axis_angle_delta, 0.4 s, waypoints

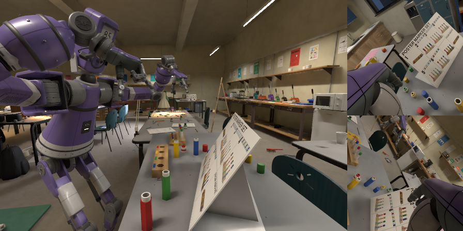R 472 -137 1192, 34 4 -94, 44 88 20, 72, tips 15 -12 123, 15 105 124, 6 44 74, -10 40 66. L 468 307 1185, 0 0 -100, -94 34 0, 72, tips 15 12 123, 15 -105 124, 6 -43 75, -10 -40 67. Base. Camera 780 -586 1181, -36 92 -15, 93 36 -1

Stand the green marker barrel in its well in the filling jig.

right position: -4.3 -1.5 -0.6; rotation: -0.05 0.96 -0.29 16.3; gripper: 7.1; thumb: 0.0 0.0 0.0; index: 0.1 0.0 0.0; middle: 0.0 0.0 0.0; ring: 0.0 0.0 0.0
left position: 0.0 0.0 0.0; gripper: 7.1; thumb: 0.0 0.0 0.0; index: 0.1 0.0 0.0; middle: 0.0 0.0 0.0; ring: 0.0 0.0 0.0
